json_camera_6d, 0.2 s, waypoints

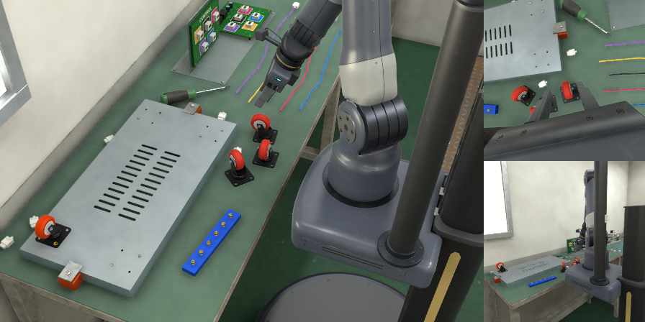R 51 -162 1513, -43 58 69, 24 -67 70, 50. Base. Camera 1049, 0 -71 -70
{"arm": {"position": [0.051, -0.162, 1.513], "rotation": [-0.870, -0.470, -0.148, 0.240, -0.667, 0.705], "gripper": 0.050}, "base": [0.000, 0.000, 0.000]}

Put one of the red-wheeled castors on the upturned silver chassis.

{"arm": {"position": [0.049, -0.137, 1.538], "rotation": [-0.891, -0.427, -0.153, 0.210, -0.687, 0.695], "gripper": 0.050}, "base": [0.000, 0.000, 0.000]}
